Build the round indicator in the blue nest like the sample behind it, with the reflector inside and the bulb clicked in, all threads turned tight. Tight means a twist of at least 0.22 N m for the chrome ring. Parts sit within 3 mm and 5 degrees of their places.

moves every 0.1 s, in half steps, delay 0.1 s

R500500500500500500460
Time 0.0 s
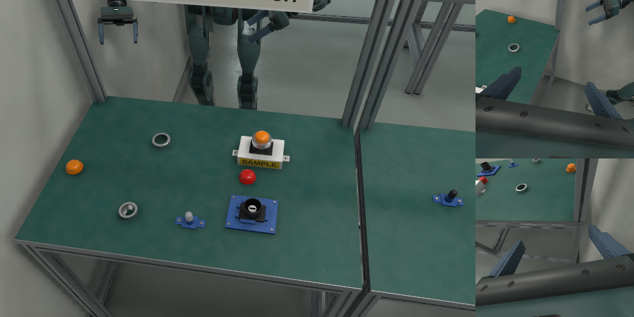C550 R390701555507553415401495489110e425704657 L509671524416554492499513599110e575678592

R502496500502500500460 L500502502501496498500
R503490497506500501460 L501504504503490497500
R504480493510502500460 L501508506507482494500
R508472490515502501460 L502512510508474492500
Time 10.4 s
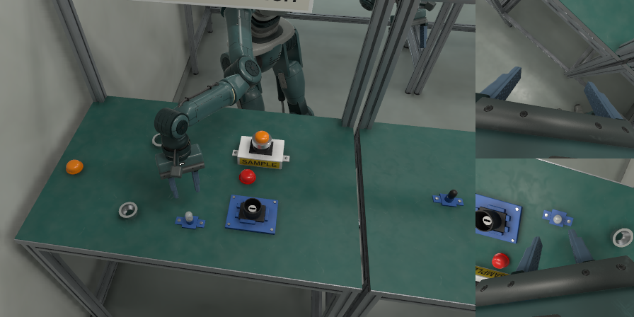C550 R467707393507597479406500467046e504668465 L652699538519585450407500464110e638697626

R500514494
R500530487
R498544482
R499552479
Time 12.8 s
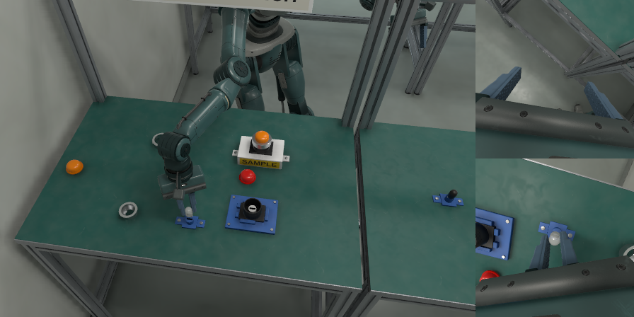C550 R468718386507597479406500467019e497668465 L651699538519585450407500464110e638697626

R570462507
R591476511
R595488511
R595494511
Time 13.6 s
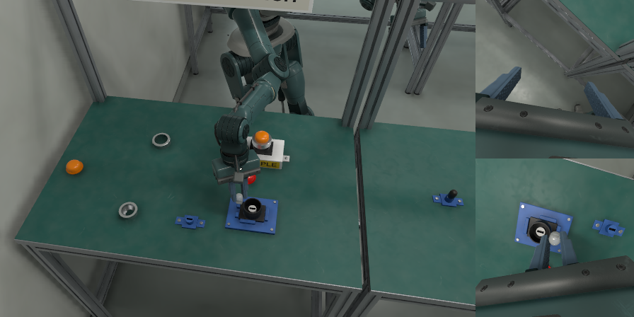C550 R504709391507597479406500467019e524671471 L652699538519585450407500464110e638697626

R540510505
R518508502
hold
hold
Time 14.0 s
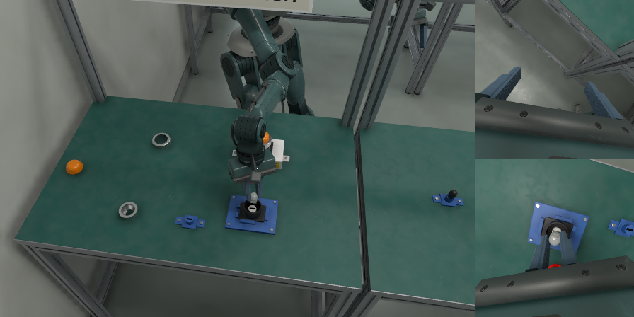C550 R512711392507597479406500467019e530672474 L652699538519585450407500464110e638697626

hold
hold
hold
R497500499
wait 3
R501504502
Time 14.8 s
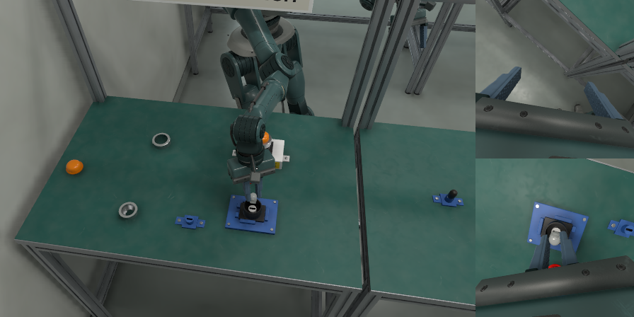C550 R511711392507597479406500467019e529671474 L652699538519585450407500464110e638697626

R499510504
R499520503
R498528501
R498528501
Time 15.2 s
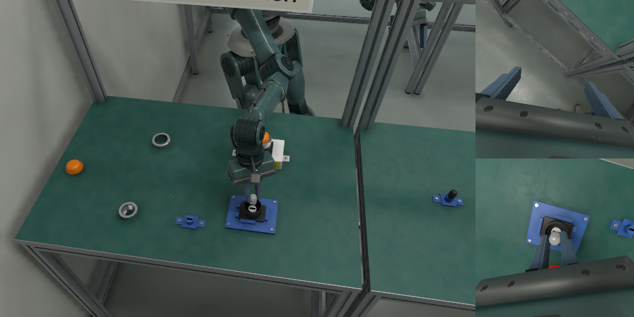C550 R511714392507598479406500467019e529673474 L652699538519585450407500464110e638697626

R498524501
R500520500
R500518500
R500516500
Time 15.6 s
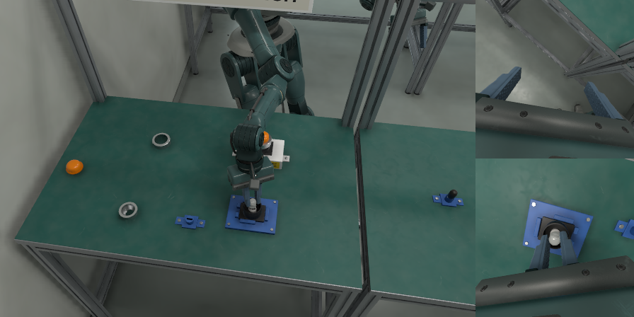C550 R511719392507598479406500467019e529675475 L652699538519585450407500464110e638697626

R500514500
R500508500
R500502500
hold
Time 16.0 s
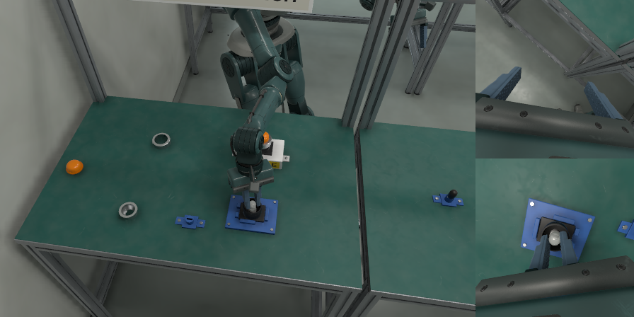C550 R511721392507598479406500467019e528676475 L652699538519585450407500464110e638697626

hold
R500500500500502500510
hold
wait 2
R500496500505498502500
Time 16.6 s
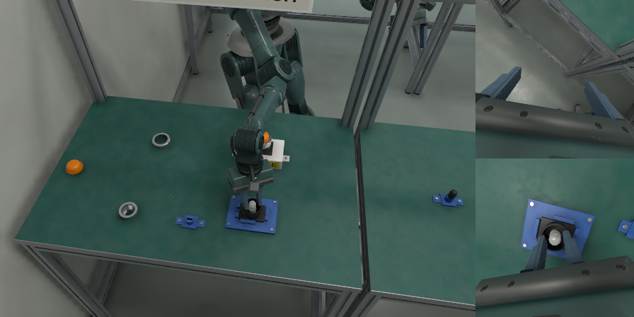C550 R511721392507598479405500468029e528676475 L652699538519585450407500464110e638697626

R500488500517498505500
R498482501526500508500
R496482501529502509500
R499486503522500509500
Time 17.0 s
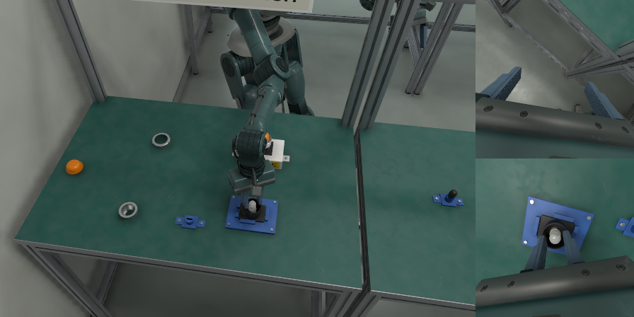C550 R511719392504599490406500467029e524671471 L652699538519585450407500464110e638697626

R499494503510500505500
hold
hold
R502500499499500498471
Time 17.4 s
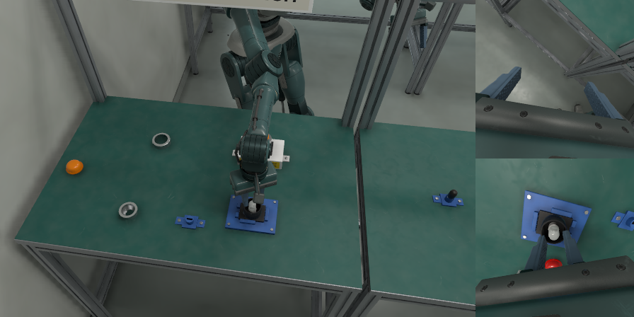C550 R511717393500600500405500468029e519665467 L652699538519585450407500464110e638697626

R503500501
R503500501500500500500
hold
R500504500
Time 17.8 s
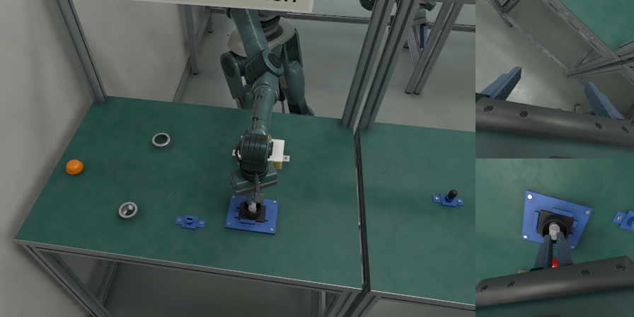C550 R511717393500600500405500468004e519665467 L652699538519585450407500464110e638697626

R500508500
R500516500
R500522500
R500528500
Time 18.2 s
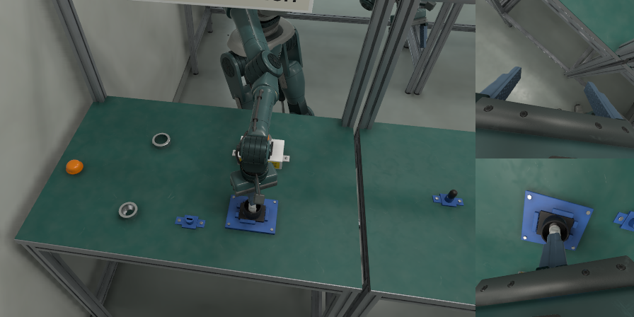C550 R511718393500600499405500468000e519666467 L652699538519585450407500464110e638697626

R500536500
R500538500
R500536500
R500514500
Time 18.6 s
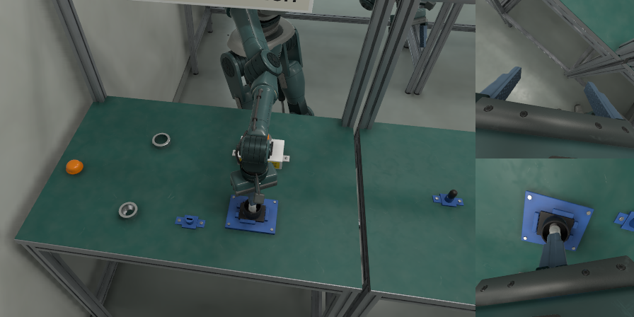C550 R511719393500600499405500468000e519666467 L652699539519584450407500464110e638697626

R500494500
R500490500
hold
R500496500
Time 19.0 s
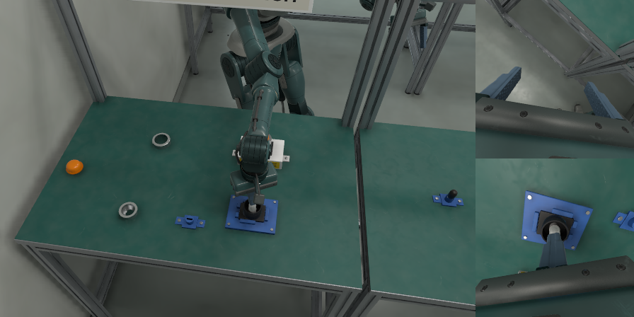C550 R511718393500600500405500468000e519666467 L652699538519585450407500464110e638698626

hold
hold
R492484501498502501540
R477470502496506499540
